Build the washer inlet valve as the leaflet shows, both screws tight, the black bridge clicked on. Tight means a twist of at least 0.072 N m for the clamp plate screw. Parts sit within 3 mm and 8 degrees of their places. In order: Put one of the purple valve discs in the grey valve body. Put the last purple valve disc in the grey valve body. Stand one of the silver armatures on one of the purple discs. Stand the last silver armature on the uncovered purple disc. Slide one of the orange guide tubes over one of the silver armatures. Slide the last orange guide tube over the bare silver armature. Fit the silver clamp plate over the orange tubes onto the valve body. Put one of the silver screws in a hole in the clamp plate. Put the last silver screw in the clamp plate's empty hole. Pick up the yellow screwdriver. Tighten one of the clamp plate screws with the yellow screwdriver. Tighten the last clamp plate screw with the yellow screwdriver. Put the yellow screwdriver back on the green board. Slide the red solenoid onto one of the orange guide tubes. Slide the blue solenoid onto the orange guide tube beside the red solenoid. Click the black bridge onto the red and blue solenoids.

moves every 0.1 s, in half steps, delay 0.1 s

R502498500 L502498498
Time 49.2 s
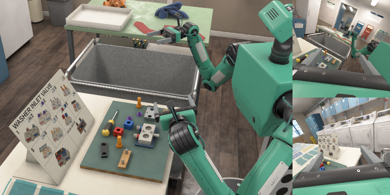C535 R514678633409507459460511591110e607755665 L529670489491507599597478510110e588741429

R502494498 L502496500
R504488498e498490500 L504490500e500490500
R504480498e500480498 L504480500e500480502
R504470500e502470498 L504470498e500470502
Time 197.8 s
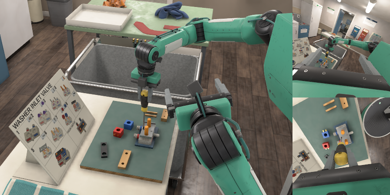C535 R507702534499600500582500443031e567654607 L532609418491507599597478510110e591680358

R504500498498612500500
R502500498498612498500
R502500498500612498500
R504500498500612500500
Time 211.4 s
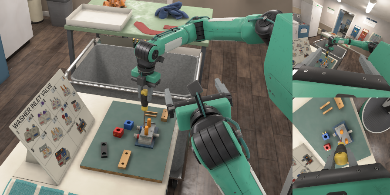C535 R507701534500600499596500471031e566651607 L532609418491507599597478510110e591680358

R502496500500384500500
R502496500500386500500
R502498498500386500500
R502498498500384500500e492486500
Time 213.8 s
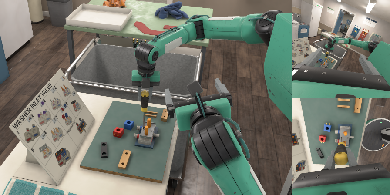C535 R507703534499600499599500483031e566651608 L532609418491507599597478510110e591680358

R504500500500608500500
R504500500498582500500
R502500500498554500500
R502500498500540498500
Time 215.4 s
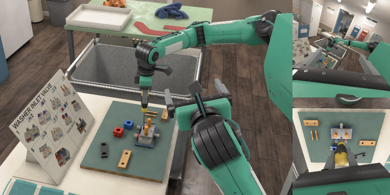C535 R507703534499600500493500400031e568657606 L532609418491507599597478510110e591680358

R502500498500538500500e496504494
R502500498500538500500
R502500498498538500500
R502500498498538500500
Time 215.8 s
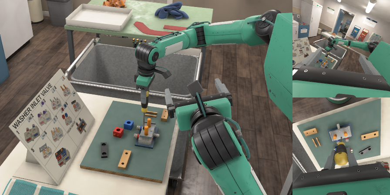C535 R507703534499600500465500406031e568658605 L532609418491507599597478510110e591680358

R502500498500540500500
R504500498500540500500
R504500500498538500500
R502500500498538500500
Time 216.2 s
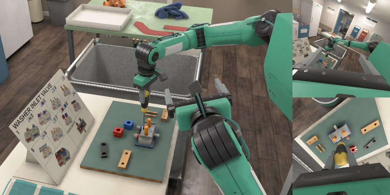C535 R507703534500600500440500420031e568659604 L532609418491507599597478510110e591680358

R502500498500540500500
R502498500500494500500
hold
hold
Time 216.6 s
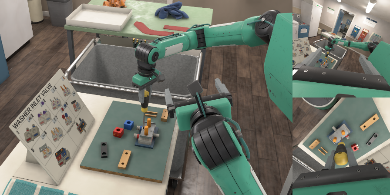C535 R507703534500600500437500422031e568660604 L532609418491507599597478510110e591680358

hold
hold
R504498500500506500500
R504500500500512500500
R502500500500514500500
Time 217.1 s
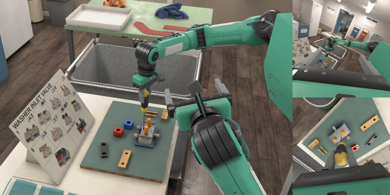C535 R507703534500600499434499425031e569660604 L532609418491507599597478510110e591680358

R502500498500514500500
R502500498500514500500
R504500500500512500500
R504500500500508500500
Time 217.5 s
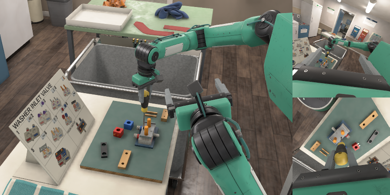C535 R507703534500600500427499432031e569661604 L532609418491507599597478510110e591680358

hold
hold
R502498498500494500500
R504498498500484500500
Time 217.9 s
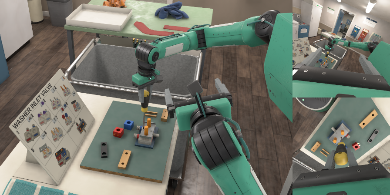C535 R507703534499600500428499431031e569661604 L532609418491507599597478510110e591680358

R504492498
R502484500500496500500
R494472510500502500500
R484464524500510500500
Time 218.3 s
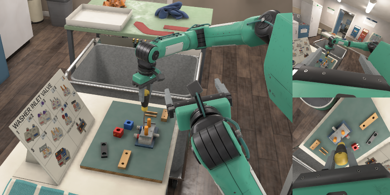C535 R506700535499600500431499428031e568659605 L532609418491507599597478510110e591680358

R468472548500528500500
R452486570500544500500
R444500578500552500500
R444508578500554502500
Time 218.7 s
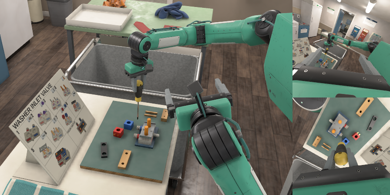C535 R496697548500600500413500450031e569656606 L532609418491507599597478510110e591680358

R446512578502554502500
R446514578502552502500
R446518576500552500500
R444522576500554500500
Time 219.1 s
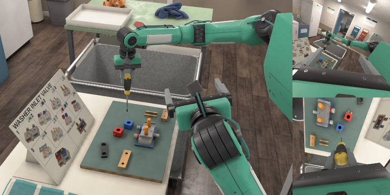C535 R484701566500600500401500488031e568657606 L532609418491507599597478510110e591680358

R446530574500550502500e478504482
R450536568502544502500
R468540544502528502500
R488540518
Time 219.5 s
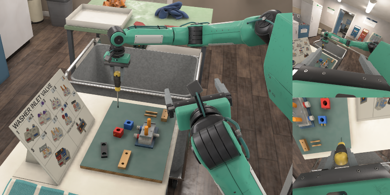C535 R473709580500600499402500520031e564658602 L531609418491507599597478510110e591680358

R500526504
R502508500
R502500498500500500500
hold
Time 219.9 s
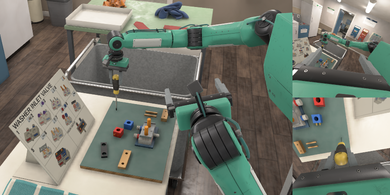C535 R472713581500600500402500520031e564659601 L532609418491507599597478510110e591680358

hold
hold
R502498496500500500508
hold
hold
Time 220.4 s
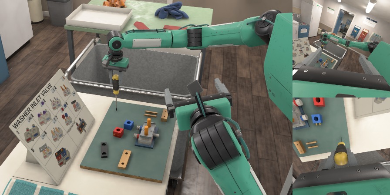C535 R472713580500600501402500520031e564660601 L532609418491507599597478510110e591680358

hold
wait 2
R502498490
R500500482
R498502476498500500508
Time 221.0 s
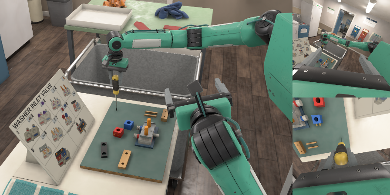C535 R472713579500600501402500520032e563660600 L532609418491507599597478510110e591680358

R498504474
R496508462498500500500
R492514448
R488526430
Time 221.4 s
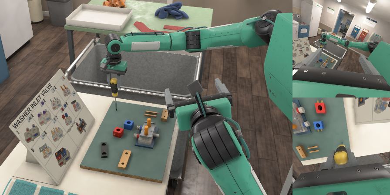C535 R470714571499600500402499520032e561662596 L532609418491507599597478510110e591680358

R484538420
R484550420
R486558424
R490566434
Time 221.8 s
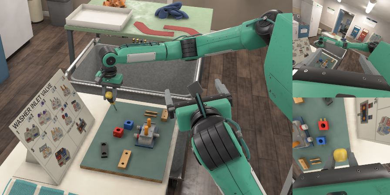C535 R466724553500600500402500520032e555669585 L532609418491507599597478510110e591680358

R490572442e478524446
R492576448
R492576458
R496570470
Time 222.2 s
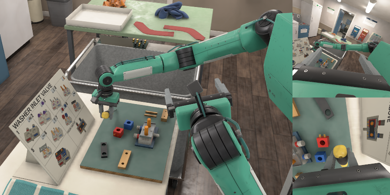C535 R464740542500600500402500520032e552674574 L532609418491507599597478510110e591680358

R498558480
R502546488
R502534494
R502518498
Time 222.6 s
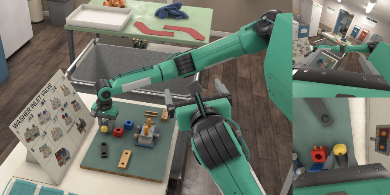C535 R463751539500600500402500520032e551677568 L532609418491507599597478510110e591680358

hold
hold
R502498500500500500500
hold
hold
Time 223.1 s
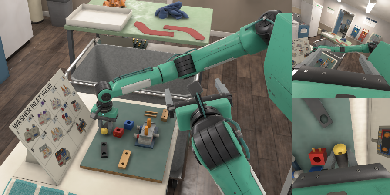C535 R463752539500600500402500520032e551678568 L532609418491507599597478510110e591680358

R502496500500500500517
hold
hold
hold
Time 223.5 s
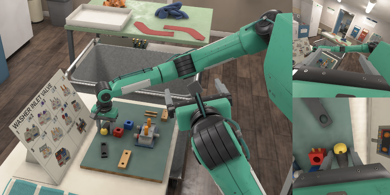C535 R463752539500600500402500520049e551678568 L532609418491507599597478510110e591680358

hold
hold
R504492500
R504470500
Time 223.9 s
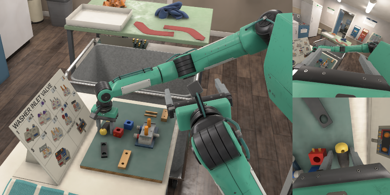C535 R463752539500600500402500520049e551677568 L532609418491507599597478510110e591680358

R504450498500496500500
R508450496496470502500
R514464492492442502500e500482526
R518478494492428500500
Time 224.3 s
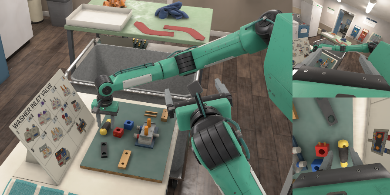C535 R465743538499600497400499498049e552675574 L532609418491507599597478510110e591680358

R516484494492424498500
R516488492492422496500
R516488492492422496500
R518490494494422496500
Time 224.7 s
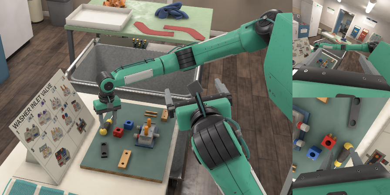C535 R468740537504600493418499443049e552672577 L532609418491507599597478510110e591680358

R518490496494424494500
R518490496496424494500
R518490496496422494500
R518490498496422492500e480482490
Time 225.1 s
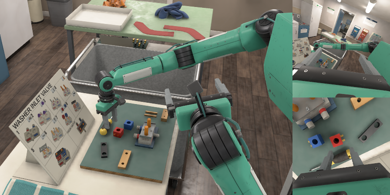C535 R471739536513599494463499407049e550670577 L532609418491507599597478510110e591680358

R516492498498422492500e478480488
R516492498500424492500
R516492498502424492500
R516492498502422492500
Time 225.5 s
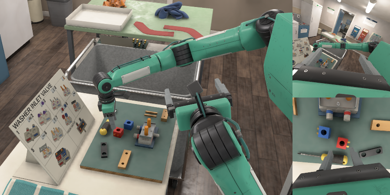C535 R475738536519598504520500402049e547666576 L532609418491507599597478510110e591680358

R514494500502422492500
R514494500504424492500
R514496500506424494500
R514498500506422496500
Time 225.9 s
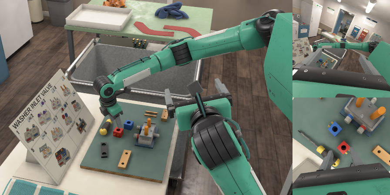C535 R477737536518597518571500430049e545664575 L532609418491507599597478510110e591680358

R512502500506426496500e494488504
R510514500506448496500
R506524500504470498500
R506518500500486500500
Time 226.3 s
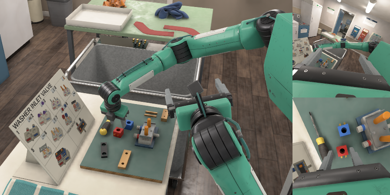C535 R479740536511595528593500464049e545663576 L532609418491507599597478510110e591680358

R504508500500496500500
hold
R502498500500500500500
hold
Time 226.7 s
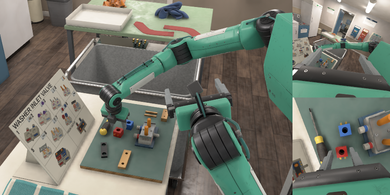C535 R479742536510595528594500466049e545664576 L532609418491507599597478510110e591680358

hold
R504512498
R504524498
R504530500
R502526500
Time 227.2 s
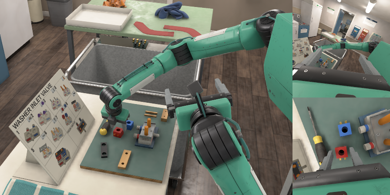C535 R479745536511595528594500466049e545666574 L532609418491507599597478510110e591680358

R502514500
R502504500
hold
hold
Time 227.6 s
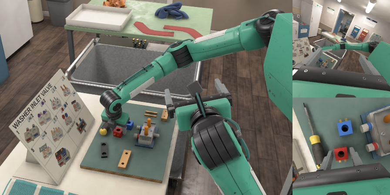C535 R479749536511595528594500466049e545667573 L532609418491507599597478510110e591680358

hold
R502498500500500502482
hold
hold
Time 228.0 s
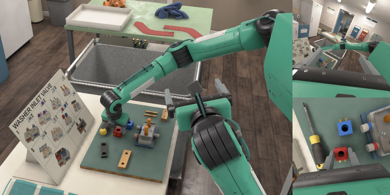C535 R479749536510595528594500466035e546667574 L532609418491507599597478510110e591680358

hold
hold
R502498500500500500493
R502498500500500500504
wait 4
R508476498502494500500
R516454498502484500500
R528442496500462500500
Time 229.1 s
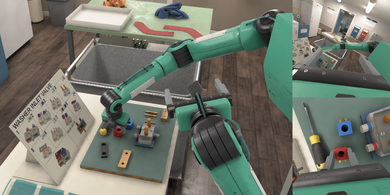C535 R480746535509595529595501469035e546665577 L531609418491507599597478510110e591680358

R538442490498442500500
R542446488500432500500
R542454490500430498500e514466544
R540458488500428498500e514464542
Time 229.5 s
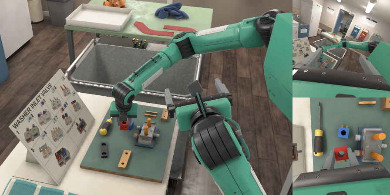C535 R488734534495595530599501513035e550658588 L532609418491507599597478510110e591680358

R540462488500428498500
R540464488500430500500
R540466486500430500500
R542470486500430500500
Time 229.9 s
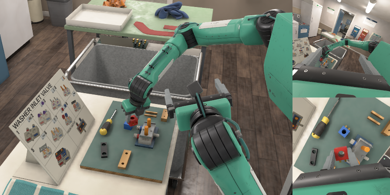C535 R496726531481595523578501562035e555651598 L532609418491507599597478510110e591680358

R542474486500430500500
R544482484500430498500
R542492484502434500500
R532510488500454500500
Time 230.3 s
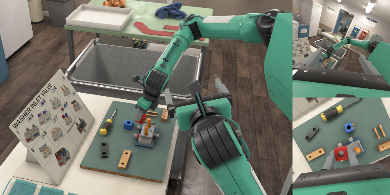C535 R505721528472595510536500593035e561646605 L532609418491507599597478510110e591680358

R522524494500476500500
R512522498500490500500
R504510498500496500500
R502500498
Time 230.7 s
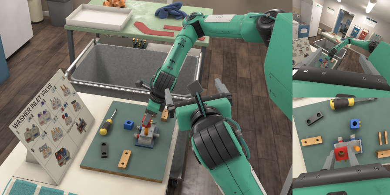C535 R509726527470595505519500598035e562647606 L532609418491507599597478510110e591680358

hold
hold
hold
R502504498
R504512496498502498500
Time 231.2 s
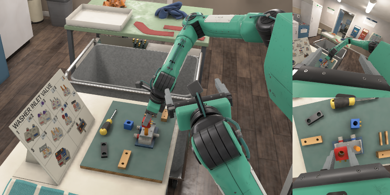C535 R509726527470595505519500598035e562647606 L532609418491507599597478510110e591680358

R504518496
R502522498
R504534498
R504542500
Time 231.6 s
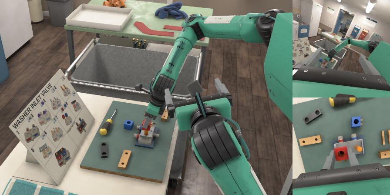C535 R509731526471596505520501598035e562649605 L532609418491507599597478510110e591680358

R502536498
R502526498
R504514500
hold
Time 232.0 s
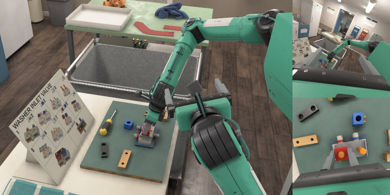C535 R509738526471596505520501598035e562652603 L532609418491507599597478510110e591680358

hold
R502500498500500500514
hold
R502498500
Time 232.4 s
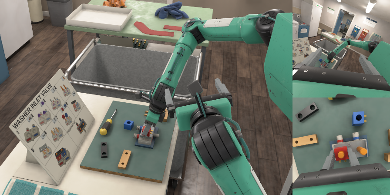C535 R509739526471596505520501598049e562652603 L532609418491507599597478510110e591680358

hold
hold
hold
R502484498e492490500
R502458498
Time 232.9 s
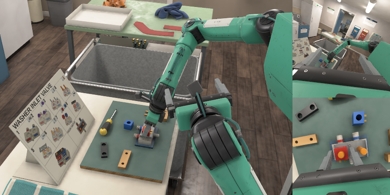C535 R509738526471596505520501598049e561651604 L532609418491507599597478510110e591680358

R496446506502522502500
R492456520502560504500
R488472526502588506500
R490486528504600506500
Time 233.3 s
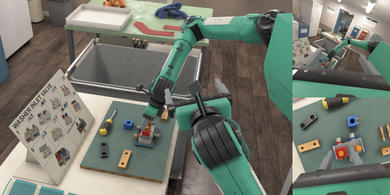C535 R508730528471595511539501592049e561650604 L532609418491507599597478510110e591680358

R492494526506604504500
R496498524508606502500
R498498522510606502500
R500498522510604502500e478524460
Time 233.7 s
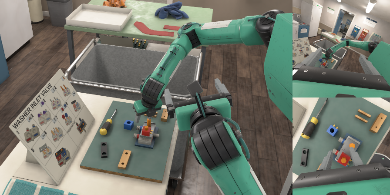C535 R506728535490593535596500528049e556658595 L531609418491507599597478510110e591680358

R500500520508604500500
R500500516508604498500
R500502512508604496500e484510474
R500502510506604496500e480492484
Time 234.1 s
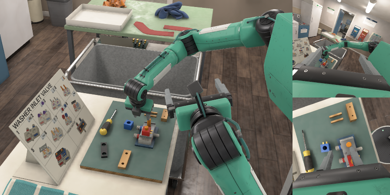C535 R505729539522591537588499452049e553661589 L532609418491507599597478510110e591680358

R496502510506604494500e486486492
R496502508504604494500e496498496
R494502506502604494500e508510504
R494504506502604492500
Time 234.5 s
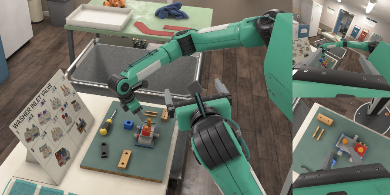C535 R504730540547588512527499404049e552661589 L531609418491507599597478510110e591680358

R490504504500604492500
R486504504498604492500
R482504506496606492500
R480506504496604494500
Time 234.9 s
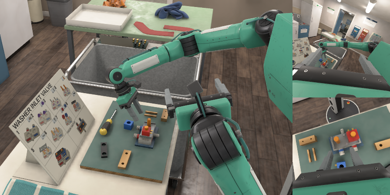C535 R500731542547584472450499413049e560664595 L532609418491507599597478510110e591680358

R478508506496604496500
R476508510494604498500
R472510512492604498500
R470514516492604500500
